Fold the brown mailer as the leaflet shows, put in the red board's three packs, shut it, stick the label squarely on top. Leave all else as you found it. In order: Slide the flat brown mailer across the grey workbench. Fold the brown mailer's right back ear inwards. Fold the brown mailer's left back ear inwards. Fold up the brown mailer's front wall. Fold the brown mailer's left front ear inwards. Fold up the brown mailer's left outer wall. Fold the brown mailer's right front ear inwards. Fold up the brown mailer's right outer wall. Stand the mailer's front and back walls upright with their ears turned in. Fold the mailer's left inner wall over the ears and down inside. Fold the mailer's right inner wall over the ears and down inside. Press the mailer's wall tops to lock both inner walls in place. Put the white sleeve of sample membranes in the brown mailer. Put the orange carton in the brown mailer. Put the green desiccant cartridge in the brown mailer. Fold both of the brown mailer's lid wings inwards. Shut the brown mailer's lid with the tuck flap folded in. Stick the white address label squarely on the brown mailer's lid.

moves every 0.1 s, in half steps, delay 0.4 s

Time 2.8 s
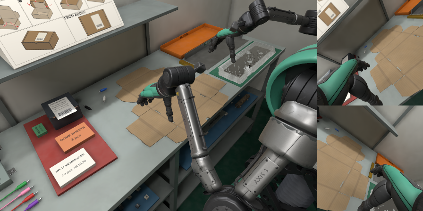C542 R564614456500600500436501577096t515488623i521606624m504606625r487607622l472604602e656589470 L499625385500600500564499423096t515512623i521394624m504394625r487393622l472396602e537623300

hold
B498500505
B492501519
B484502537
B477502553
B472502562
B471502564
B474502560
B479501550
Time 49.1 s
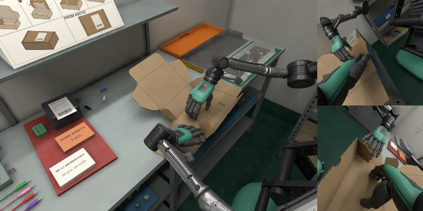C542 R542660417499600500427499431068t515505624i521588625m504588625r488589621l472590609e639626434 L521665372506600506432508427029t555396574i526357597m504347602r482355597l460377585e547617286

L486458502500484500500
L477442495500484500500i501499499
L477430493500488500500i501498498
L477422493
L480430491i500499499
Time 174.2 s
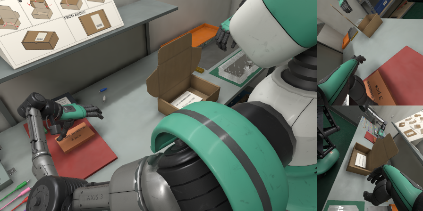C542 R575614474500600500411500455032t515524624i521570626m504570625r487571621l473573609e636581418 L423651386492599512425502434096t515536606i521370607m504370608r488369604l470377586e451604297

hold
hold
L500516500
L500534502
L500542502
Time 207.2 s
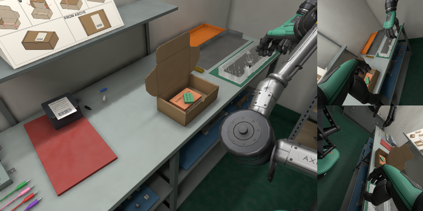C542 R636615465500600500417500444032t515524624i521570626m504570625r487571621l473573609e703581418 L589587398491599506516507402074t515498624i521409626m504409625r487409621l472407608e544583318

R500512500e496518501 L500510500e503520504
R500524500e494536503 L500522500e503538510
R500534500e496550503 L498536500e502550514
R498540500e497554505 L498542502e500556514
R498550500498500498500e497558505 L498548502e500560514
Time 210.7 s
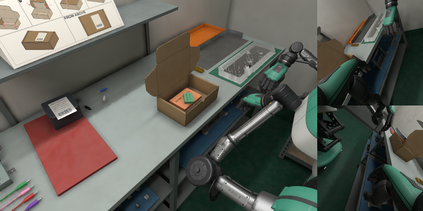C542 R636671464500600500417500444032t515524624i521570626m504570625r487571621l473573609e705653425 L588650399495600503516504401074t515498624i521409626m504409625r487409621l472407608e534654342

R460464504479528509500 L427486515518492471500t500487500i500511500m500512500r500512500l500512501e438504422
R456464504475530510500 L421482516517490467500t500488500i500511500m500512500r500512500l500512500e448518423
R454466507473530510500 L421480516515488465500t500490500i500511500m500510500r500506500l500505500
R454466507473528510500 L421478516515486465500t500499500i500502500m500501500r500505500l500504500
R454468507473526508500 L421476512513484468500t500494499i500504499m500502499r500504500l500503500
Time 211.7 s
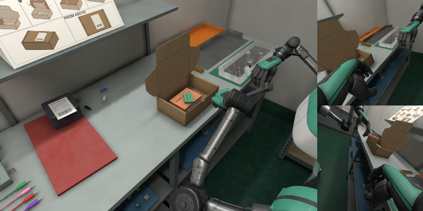C542 R621660465486595474405479477032t515524624i521570626m504570625r487571621l473573609e696656429 L564643405529593522533512406038t515479624i521427625m504426625r487428622l473426609e521661321

R449474511470524504500 L418478492510478470500t500503501i500498501m500500501
R447474514469524507500 L419478488512478470500i500498500
R447476514468524505500 L419480486512478470500t500503501
R447476514468522505500 L419482486512478470500
R447474514466522505500 L417484488512478472500m500500499
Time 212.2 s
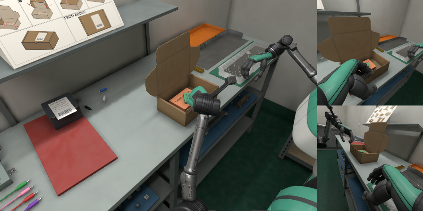C542 R607652468473584453404472506032t515524624i521570626m504570625r487571621l473573609e687658433 L543636406549579538552509415028t515474624i521432625m504430625r487429622l473427609e520666313

R446474516466522503500 L419486488514480472500
R446474516468522503500 L422488489514480472500
R446476516468522503500 L422490493514480470500
R448474516466522503500 L423490499516482469500
R446474516466522503500 L424492505518482471500
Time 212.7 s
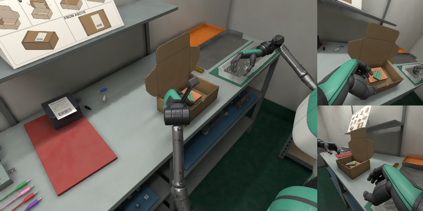C542 R592644471458566437409474534032t515524624i521570626m504570625r487571621l473573609e678659435 L522630403559558556569500428032t515477625i521430625m504430626r487429622l473427609e520669306

R446474516466522501500 L427492513518482471500
R446472516466520501500 L430492522518482469500
R446474516466520503500 L432492532518484469500
R444474516466522503500 L435492542518484471500
R446472516466522501500 L454494533513488478500
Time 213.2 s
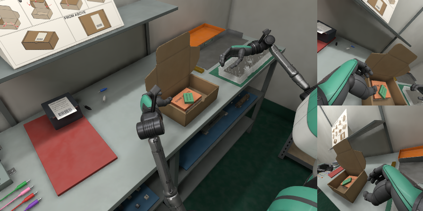C542 R577637475444544430419487557032t515524624i521570626m504570625r487571621l473573609e669659436 L501626403560533573579489440032t515477625i521430625m504430625r487429622l473427609e521672305

R446472516466520501500e474484504 L480496515506494489500
R445470514466520503500 L496498503
R445472514466520503500
R457480510476516501500
hold
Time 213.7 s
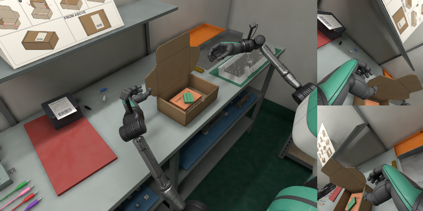C542 R562629480430521431431507572032t515524624i521570626m504570625r487571621l473573609e661657437 L484623412555506583582476448032t515477625i521430625m504430625r487429622l473427609e523672313

R498496500498502500500
hold
hold
hold
R480500485 L509500517
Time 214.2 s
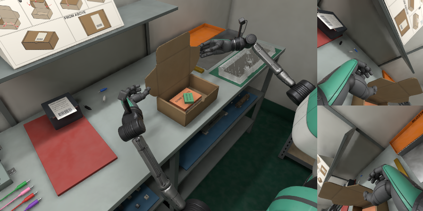C542 R550623483421504439441524577032t515524624i521570626m504570625r487571621l473573609e654653437 L483623412554504584582476448032t515477625i521430625m504430625r487429622l473427609e523672313

R461502471 L517500532
R455502468 L519500536
R464502473 L517500532
R479498483 L518500528
L518500526
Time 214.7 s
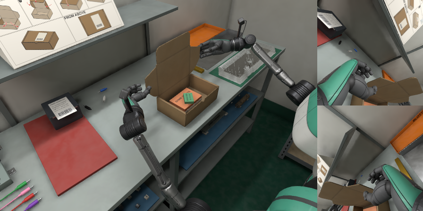C542 R547623481421504438441524577032t515524624i521570626m504570625r487571621l473573609e654654437 L485623415554505584582476448032t515477625i521430625m504430625r487429622l473427609e524672314

L512500516
hold
hold
hold
hold
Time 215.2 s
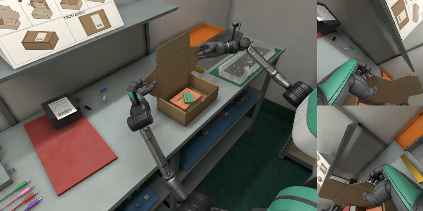C542 R541623476421504438441524577032t515524624i521570626m504570625r487571621l473573609e650654437 L489623423554505584582476448032t515477625i521430625m504430625r487429622l473427609e525671319

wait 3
Rt500504500i500494500m500495500r500496500l500496500 Lt500494500i500504500m500504500r500505500l500505500
hold
Ri500494500m500495500r500496500l500495500 Lt500494499i500504500m500504500r500505500l500505500
Rt500503501i500494500m500495500r500496500l500495500 Lt500495500i500504500m500504500r500505500l500505500
Rt500503501i500494500m500495500r500496500l500495500 Lt500496500i500504500m500504500r500505500l500505500
Rt500504500i500494500m500495500r500496500l500494500 Lt500497500i500505500m500504500r500505500l500505500
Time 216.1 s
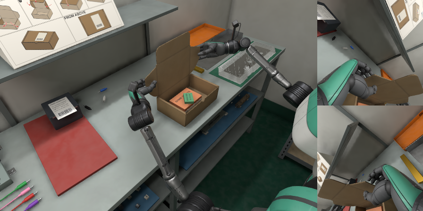C542 R541623476421504438441524577027t515526624i521567626m504567625r487569621l473570610e650654437 L489624423554505584582476448027t515474625i521432625m504432625r487432622l473430609e525671319

Rt500506500i500494500m500495500r500496500l500494500 Lt500496500i500505500m500504500r500505500l500505500
Rt500506500i500494500m500495500r500496500l500494500 Lt500496500i500505500m500504500r500505500l500506500
Rt500505500i500493500m500495500r500496500l500494500 Lt500498500i500505500m500504500r500505500l500501500
Rt500506500m500495500r500496500l500500499 Lt500501499i500505500m500504500r500505500
Rt500502499i500498499m500497500r500495500l500500499 Li500505500m500505500r500501500
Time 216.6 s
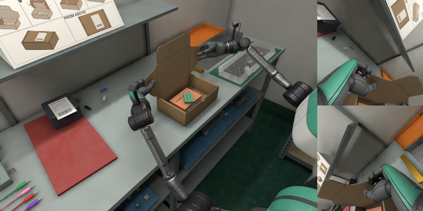C542 R541623476421504438441524577013t515531625i521558626m504560625r487562621l473562610e650654437 L489624423554505584582476448014t515467624i521439625m504438625r487440622l473438609e525671319

Rt501509497i500496498m500499499r500491500l500498499 Li500505500m500505500l500499500
Rt502517493i499492496m500497497r501496500l500499500 Li500504500m500505500
Rt503523491i499490496m500496497r501496499 Lt500495499i500502499m500500499r500502499l500501500
Rr501495498l500499500 Lt501487497i499506497m500502499
Lt502480494i499509496m501504498r501503499l500502499
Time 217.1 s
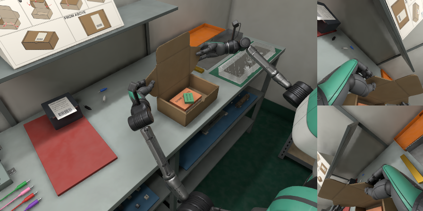C542 R541623476421504438441524577002t515535625i521550625m504554626r487556622l473559609e650654437 L489624423554505584582476448007t515468624i521446626m504445625r487445622l473439609e525671319

R502498500500510498500 L504498497498492502500t502480493i499509496m501505498r501504499l500502499
R506498497503524495500t502521492i499490496r501495498l500499500 L507498493497478505500i499510496m500506497r501504498
R509498493505534495500 L513496490493468505500m500506497r500504498
R509498491505536495500 L517496489493464505500
R508498489507536493500e543488506 L517498491493464505500
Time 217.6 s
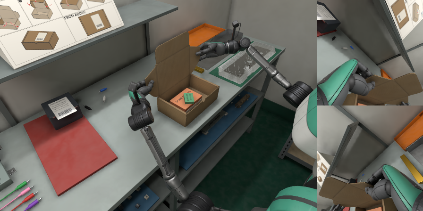C542 R541623476421504439442524578000t515537624i521549625m504553624r487555622l472558609e650654437 L489624423554505584582476449000t515463623i521450625m504447625r487444622l473440609e525671319

R508498485507536493500t502520492i499489495l501498499e535486505 L519498493493464507500l501500500
R507498481505536493500 L521496495493464507500e507506507
R507498479505536493500 L521498495493464505500e508504513
R507498477505536493500 L524498499493464505500e511500521
R504500473505538493500t502519493i500488495m501497499r501494497l501499500 L528498500493464507500
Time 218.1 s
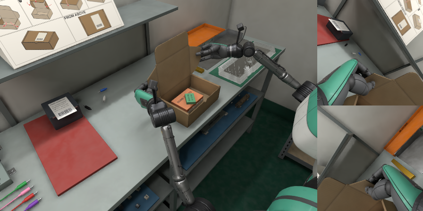C542 R542623475407512466469521593000t515538624i520550625m504553624r487555622l472558609e661655438 L491623421526512596595479477000t515463623i520450625m504448625r487445622l472440609e527676316

R501500467507536493500 L535500503491464507500
R498500460507534493500 L541500506491466505500i500512495l500501500
R494502456507534493500 L546502511491468505500
R490504457507532493500t501517493i500486494 L545504516491468507500e510480539
R490508457509528493500 L543508516492472511500e498474525
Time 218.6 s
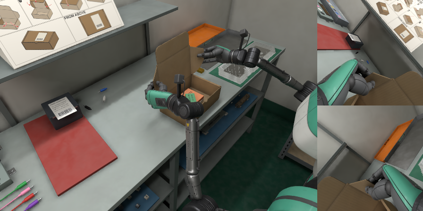C542 R544622471402518500503516599000t515539624i519551625m504553625r487555622l472558609e663655438 L496623419492518598598485511000t515462623i520450625m504447625r487445622l473440609e530677320

R494514458513522494500 L542512512494478515500e494480513
R498518462518516497500t500519493i500488495r500499499 L537518505497486519500
R503524465520508501500e504512497 L535524501497494523500
R508530469522500501500 L532530497498500525500e507530477
R508534475522496501500t500516493i499485494m500496498 L527534494498504525500t498484494
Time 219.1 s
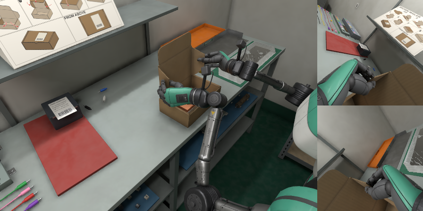C542 R544623462407521530532506595000t516538624i520551626m504553625r488551621l473557609e652655437 L505623420462521590592494540000t517462624i524449626m504448625r488448620l473441609e533673328

R509538480523496503500 L523538495500506524500
R508540483523496503500t499515494i499483493m500496498r500501501 L520540495500506524500
R508544487523496505500 L516544496500504524500
R508546489523496507500 L514546496501504524500
R503538493519496503500 L510540501501504520500
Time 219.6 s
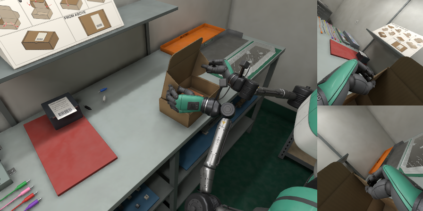C542 R548627455409510539538488592000t516540624i520555627m504554625r488551620l473557609e655658436 L512627416453510588588512546000t517462623i525446627m504448625r488448620l473441609e533677324

R497520496t499514494m500498499r500499500 L505524505i495517493m500503499
hold
hold
R492506499
Rt499507498i500490497m500499500
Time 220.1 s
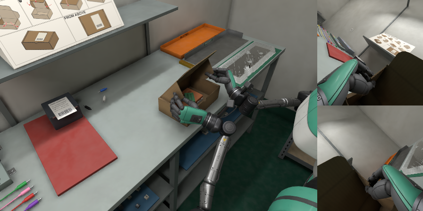C542 R552634452408496539539472588000t516540624i520556627m504553625r488552621l473557609e663664434 L515635412453495588584528547000t517462624i525445627m504449624r488448620l473441609e531683313

Rt500500501i500499500m501500500
Rt500499500i500501500m500501500r500501500l500501500
Rt500499499i500501499m500502499r500502500l500502500 Li496519491
Rt500498499m500502499r500503500l500503500
Rt500497500i499501499m500503500r500504500l500504500
Rt500491501i500510500m500508501r500508500l500508500
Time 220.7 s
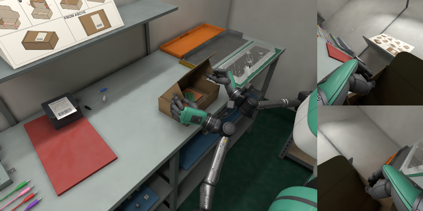C542 R552635452408496539538472588003t516539624i520559628m505554625r488551621l473557609e664664434 L516635412453495588584528546000t517461624i523445627m504449625r488448620l473441609e531683312

R498502502500500500500t500486501i500513499m500512501r500513500l499512500
Rt499482501i501515498m500514500r500517501l500512501
Rt499488500i501509498m500511499r500512501l500512500
Ri501503500m500509500r500509500 Li496520491m500502499
Ri501499500m500504500r500505500
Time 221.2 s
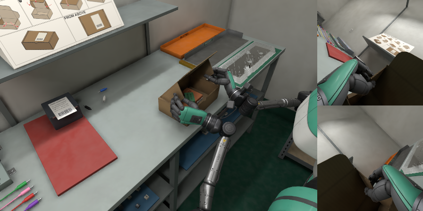C542 R551635452408497538538472588017t516532624i519567627m504561625r488559621l473564609e664664434 L516635413453495588584528546000t517462624i524446626m504449624r488448620l473441609e531683312

Li497521490
hold
R509500495e508494503 Li499519492
R526502484e521494503
R539504474e530496500 Li498518492
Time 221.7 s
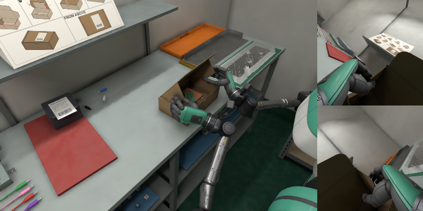C542 R551635452408497538538472588044t515518624i521577625m504576625r488576621l473579609e664665434 L516635413453495588584528546000t516462624i520447626m504449624r488448620l473441609e531683312

R542504472e532498497
R533490479499502492500 Lt497484494i498520491m501501500
R517472493499504476500 Li503517493
R505452503497504464500
R503442504496502460500
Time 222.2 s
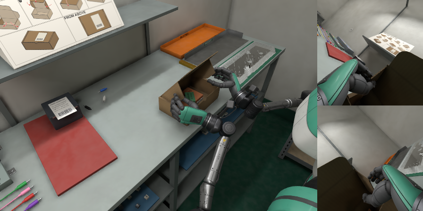C542 R557636448408497538538472588044t515518624i521576625m504576625r488576622l473579609e668664435 L516635413453496588584528546000t517462624i518448626m504450624r488448620l473441609e531683313

R500438502494500460500e478448517 Lt496484493i499518491m500500499
R498436500495496462500e474444516
R493434497495494462500e469444513 Lt495483493i498516492m499500500
R491436495493490463500e463446509 Li497515493m500503499
R489434494493488463500e460444506
